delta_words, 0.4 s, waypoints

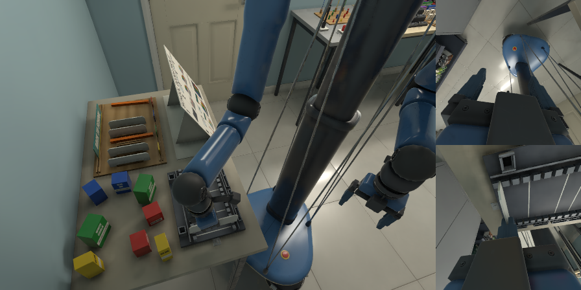R 8 682 291, 26 96 8, -28 0 96, 2. L 416 609 295, 0 100 0, -76 0 65, 94. Base. Camera 762, 2 76 66, 100 -3 0

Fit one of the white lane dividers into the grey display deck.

R down 11 near 1 tipaway 0 close 2 L right 0 B500500500
